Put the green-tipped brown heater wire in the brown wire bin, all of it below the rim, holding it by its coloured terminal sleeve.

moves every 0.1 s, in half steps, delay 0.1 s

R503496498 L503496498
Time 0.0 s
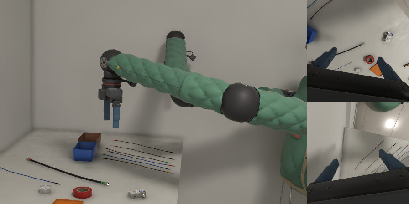C511 R527595825500600500534500406110e537576706 L468606685500600500534500406110e570567611

B500501504
B501503515
B501506530
B502509543
B502512556
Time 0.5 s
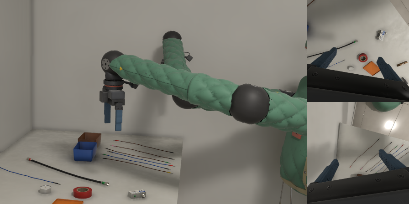C511 R522595813500600500540499408110e538576698 L471606670500600499540499408110e576567605

B503514564
L504496502 B503516571
B503516573
B502516574
B502515569
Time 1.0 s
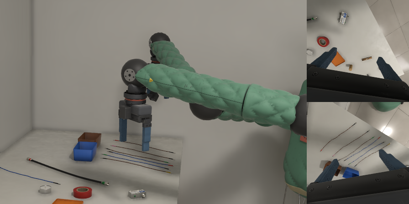C511 R508595762500600500561500421110e551576657 L494606611500600500561500421110e609567575

B503513559
B502510548
B501508535
R499500506 B501505520
hold
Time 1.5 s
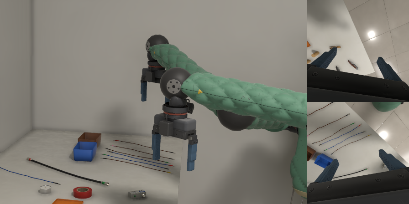C511 R506594724500600500574500433110e569576626 L520606573500600500574500433110e643567557

hold
hold
hold
hold
hold
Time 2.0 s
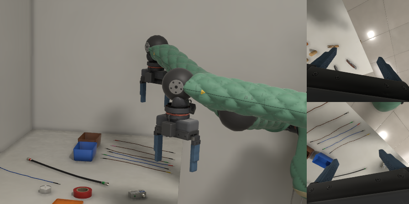C511 R506595724500600500575500434110e570576624 L520606572500600500575500434110e645567556

R506506506500492500495 B500500500
R509518511500482500487
R511528514500474500500
R514534517500468500492
R516538521500466500500
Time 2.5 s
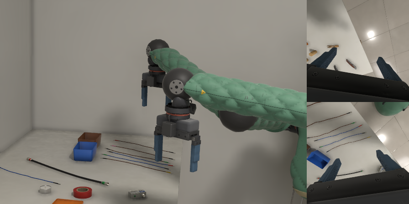C511 R508601726501600500585499448089e570577624 L520606572500600500575500434110e645567556

R516538521500464500491
R515536519501464502500
R515538519501464502492
R515538519500464500500
R516538521500464500491e502510496
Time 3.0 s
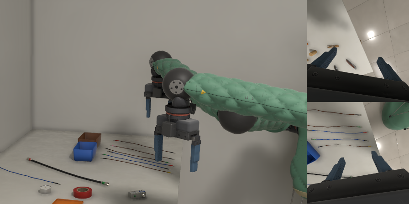C511 R511612731501600500598499479072e569578624 L520606572500600500575500434110e645567556

R516536521500464500500
R516536518500466500492
R515538519500466500500
R514538517501466502491
R515538519501464502500
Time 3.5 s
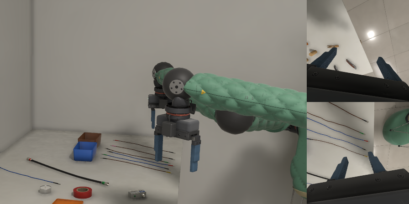C511 R514622736500600500600500508047e568579625 L520606572500600500575500434110e645567556

R515538519500464500492
R513538520500464500500
R514538517500466500492
R513538516500466500500
R513540516500464500496
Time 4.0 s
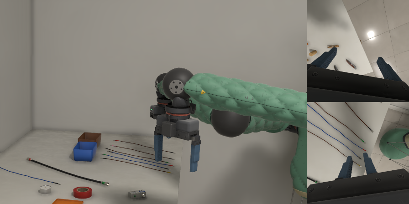C511 R517633740500600500592500540030e565581626 L520606572500600500575500434110e645567556

R513540516501464502500
R513540516501464502500e497522499
R511542514500464500500e496520501
R509540511500466500500
R508544509500464500500
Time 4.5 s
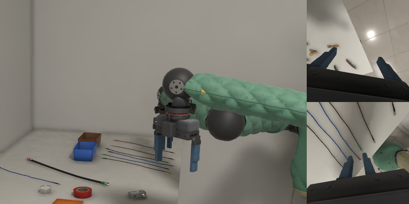C511 R519645744500600500573500568026e562585627 L520606572500600500575500434110e645567556

R507540507500466500500
R506532506500472500500
R504520502499482503500
R503510501499490503500
R503500501
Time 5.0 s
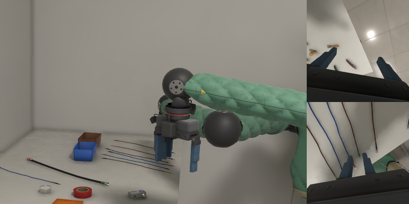C511 R520655745500600500555500584026e560590628 L520606572500600500575500434110e645567556

hold
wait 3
R503496501
R503494501
hold
hold
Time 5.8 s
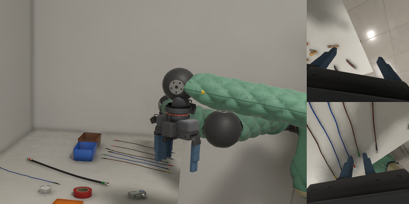C511 R520654745499600500554500584026e560591628 L520606572500600500575500434110e645567556

R503496501
hold
R503498501
R506504501
R506508501
R506508501
R506508501500498500500
R504508499
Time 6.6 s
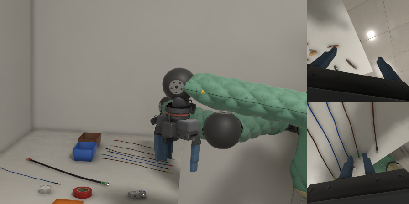C511 R521656745499600500554500584026e560592628 L520606572500600500575500434110e645567556

R503508501
R503508501
R503508501
R503508501
R503508501
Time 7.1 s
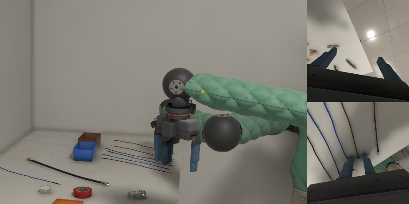C511 R521659745500600500553500585026e560594628 L520606572500600500575500434110e645567556

R503496501
hold
hold
hold
hold
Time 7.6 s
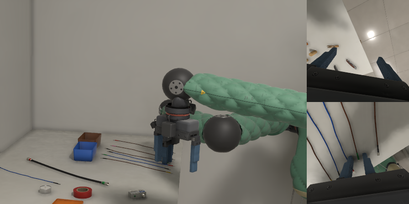C511 R521659745500600500553500584026e560594628 L520606572500600500575500434110e645567556

hold
R502496499500500500474
hold
hold
hold
hold
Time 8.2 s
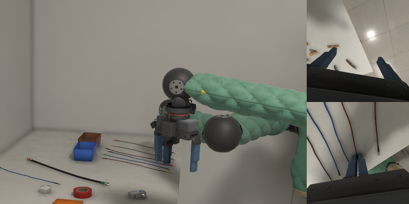C511 R521659745500600500554500584005e560594628 L520606572500600500575500434110e645567556

hold
hold
hold
R499486503
R494474506
